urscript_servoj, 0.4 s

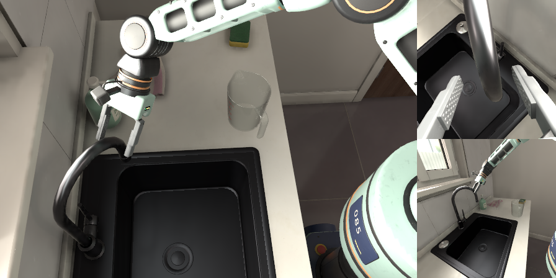R joints 45 51 32 78 22 49 86, 706 -156 1102, 38 55 -74, 82 -57 0, 61. Torso joints 244. Camera 543 219 1809, -4 -47 -88, -100 6 1
servoj([0.7836, 0.8929, 0.5671, 1.3685, 0.3849, 0.8626, 1.5054])
rq_move(59)
set_torso([0.244])

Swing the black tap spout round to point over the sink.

servoj([0.7438, 0.9345, 0.5591, 1.3554, 0.3844, 0.8226, 1.5022])
